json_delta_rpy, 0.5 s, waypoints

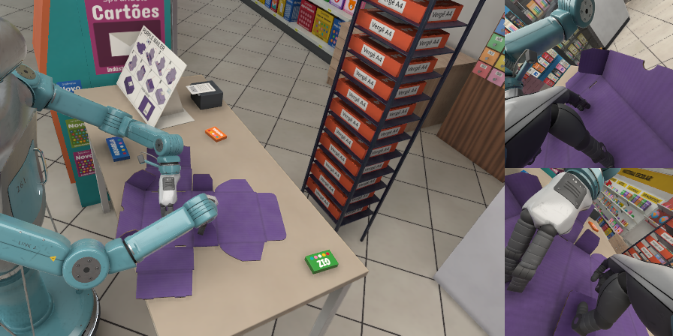R 637 -38 27, 3 10 -99, 33 94 10, 29, tips 16 16 107, 16 77 108, 6 44 74. L 519 2 15, 1 -2 -100, -8 100 -2, 95, tips 15 8 124, 21 -98 126, 4 -105 124. Base. Camera 567 -792 897, 19 74 -64, 98 -13 13

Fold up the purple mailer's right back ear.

{"right": {"position": {"x": 1.3, "y": 0.2, "z": 5.8}, "rotation": {"roll": 0.7, "pitch": -0.3, "yaw": 0.0}, "thumb": {"thumb_x": 0.4, "thumb_y": -0.4, "thumb_z": -0.2}, "index": {"index_x": -0.1, "index_y": 0.4, "index_z": 0.1}, "middle": {"middle_x": 0.0, "middle_y": 0.1, "middle_z": -0.4}}, "left": {"position": {"x": -1.4, "y": 2.5, "z": -15.9}, "rotation": {"roll": 0.9, "pitch": 0.6, "yaw": -0.3}, "grip": 0.83, "thumb": {"thumb_x": 0.1, "thumb_y": -13.4, "thumb_z": 2.9}, "index": {"index_x": 0.0, "index_y": 6.0, "index_z": 1.1}, "middle": {"middle_x": 0.9, "middle_y": 5.8, "middle_z": 1.1}}, "base": {"forward": 0.2, "left": -0.1, "turn_left": 0.0}}
